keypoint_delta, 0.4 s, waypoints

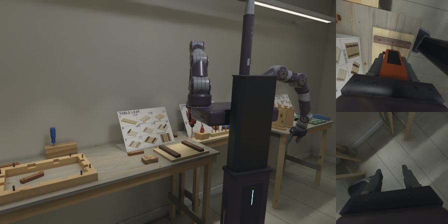R 921 518 1589, -4 88 46, 100 0 7, 55. L 180 361 1575, 1 100 2, 55 1 -83, 46. Base. Camera 1414, 0 20 98, 100 -2 0

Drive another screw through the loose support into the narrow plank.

R500501499500498501500498502 L480500485495500508505500492 B500500500
